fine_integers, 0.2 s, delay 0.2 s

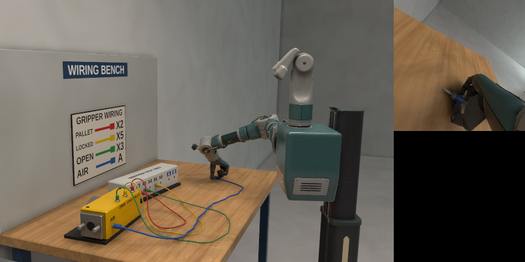R 303 -697 0, 1 0 -100, -67 -74 -1, 10, tips 18 29 105, 18 65 107, 6 43 74, -10 40 66, -21 39 59. Base. Camera 321 1263 575, 5 -99 -16, -100 -5 1
30300,-69731,-42,-29233,11313,-124,1046,1761,2890,10537,1783,6540,10677,637,4332,7400,-1007,3996,6567,-2148,3874,5927,0,0,0

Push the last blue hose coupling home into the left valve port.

30284,-69609,-958,-29227,11319,-126,1272,1761,2689,10636,1692,6619,10747,637,4337,7456,-1010,4030,6666,-2143,3879,5986,7,6,2
